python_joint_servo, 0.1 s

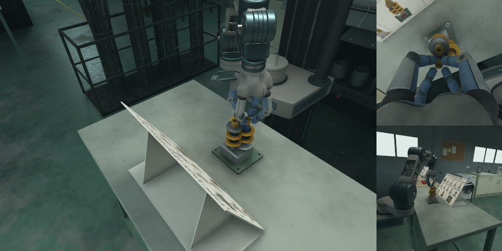R joints 56 -107 29 70 0 81 -144, 432 215 1028, 0 0 -100, -96 -28 0, 24, tips 0 -22 157, 19 0 157, 0 21 158, -22 0 157. Torso joints 578. Base. Camera 894 598 1503, -41 -64 -65, -80 59 -6
arm.servo_j([0.971, -1.872, 0.512, 1.222, -0.008, 1.407, -2.511])
arm.gripper.move(0.024)
arm.move_thumb(0.000, -0.022, 0.157)
arm.move_index(0.019, 0.000, 0.157)
arm.move_middle(0.000, 0.021, 0.158)
arm.move_ring(-0.022, 0.000, 0.157)
torso.move(0.578)
base.move(0.000, 0.000, 0.000)

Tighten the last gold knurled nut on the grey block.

arm.servo_j([0.974, -1.872, 0.512, 1.224, -0.016, 1.404, -2.506])
arm.move_index(0.023, 0.000, 0.158)
arm.move_ring(-0.021, 0.000, 0.157)
